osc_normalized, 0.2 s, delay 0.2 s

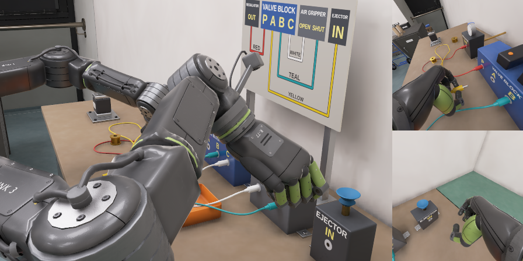R 453 -433 196, 41 8 -91, 19 -98 0, 13, tips 17 27 106, 17 67 108, 7 43 74, -10 40 66, -21 39 60. L 576 67 67, 37 -6 -93, -20 -98 -1, 1, tips 18 -34 106, 19 -56 108, 7 -45 63, -10 -43 56, -22 -42 51. Base. Camera 8 -782 508, 56 74 -36, 80 -60 0

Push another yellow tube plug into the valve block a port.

[0.000, -0.002, -0.001, 0.000, 0.000, 0.000, 0.74, 0.000, 0.000, 0.000, 0.000, 0.000, 0.000, 0.000, 0.000, 0.000, 0.000, 0.000, 0.000, 0.000, 0.000, 0.000, 0.053, -0.009, -0.006, 0.000, 0.000, 0.000, 1.00, 0.000, 0.000, 0.000, 0.000, 0.000, 0.000, 0.000, 0.000, 0.000, 0.000, 0.000, 0.000, 0.000, 0.000, 0.000, 0.000, 0.000, 0.000]
